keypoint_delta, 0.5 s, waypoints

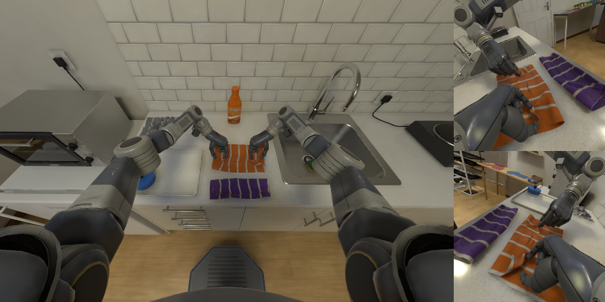R 148 605 439, 0 94 -34, -100 0 1, 18, tips 15 24 124, 15 70 125, 6 44 73, -10 41 63, -22 40 58. L -35 606 440, 0 94 -35, -100 0 1, 19, tips 15 -23 124, 15 -70 125, 6 -44 72, -10 -41 63, -21 -39 59. Base. Head 0 52. Camera 1541, 0 79 62, 100 0 0

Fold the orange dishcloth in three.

R502500502504500501495500501t500499501i500500500m500500501r500500502l500500502 L498500502506500499495500499t500494499i500504499m500501502r500500502l500500500 B500500500
